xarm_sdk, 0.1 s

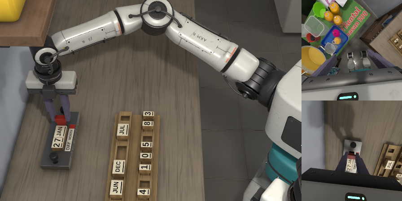R 402 -657 68, 0 1 -100, -65 76 0, 31. L 437 60 288, 0 0 -100, 0 -100 0, 128. Base. Camera 825 111 1072, -48 -46 -75, -67 74 -2
right.set_servo_cartesian([402.4, -656.7, 68.2, 179.9, 0.4, -139.7])
right.set_gripper_position(204)
left.set_servo_cartesian([436.7, 60.3, 288.1, 180.0, 0.0, 0.1])
left.set_gripper_position(850)
base.move(0.0, 0.0, 0.0)

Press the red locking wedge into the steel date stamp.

right.set_servo_cartesian([402.3, -656.6, 52.3, 179.9, 0.2, -139.9])
right.set_gripper_position(5)
left.set_servo_cartesian([436.6, 60.4, 288.2, 180.0, 0.0, 0.1])
